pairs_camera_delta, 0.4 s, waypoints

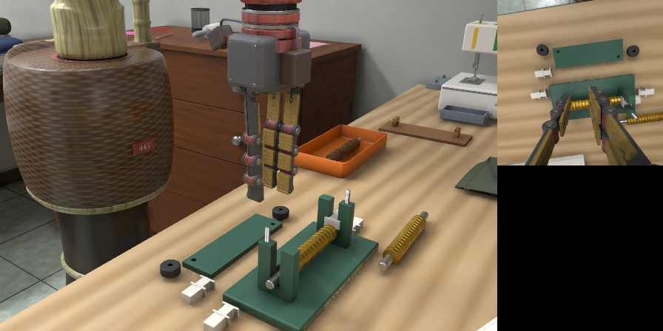R 23 17 603, -1 92 39, 66 -29 70, 30. Camera 383, 1 -93 -38

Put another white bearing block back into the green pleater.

position x=-63 y=+56 z=-24 rotation rx=-0.9 ry=+45.6 rz=+19.4
